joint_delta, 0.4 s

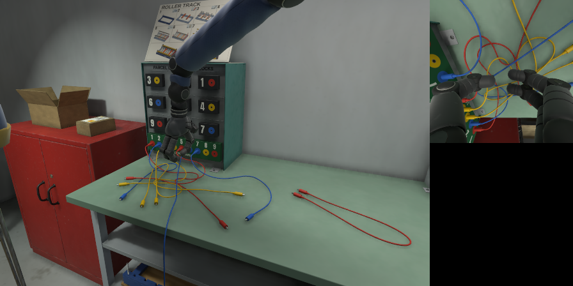R joints 91 30 -116 103 -57 -9 -8, 740 -93 101, 10 11 -99, -98 20 -8, 21, tips 0 -23 158, 15 21 160, -15 22 160. Torso joints 852. Base. Camera -42 -608 464, 86 40 -31, 42 -91 1

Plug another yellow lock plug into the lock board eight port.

R531465441525508521164501t500500500i500500500m500501500 B500500500
